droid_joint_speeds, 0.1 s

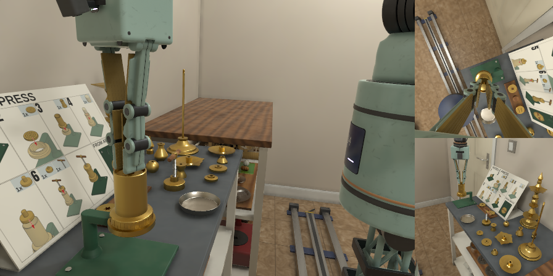R joints -38 40 117 0 23 -23, 566 418 199, 0 0 -100, 88 -48 0, 14. Torso joints 216. Camera 361 801 344, 20 -94 -26, -98 -22 3

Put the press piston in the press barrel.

[0.00, 0.00, 0.00, 0.00, 0.00, 0.00, 1.00, 0.000]
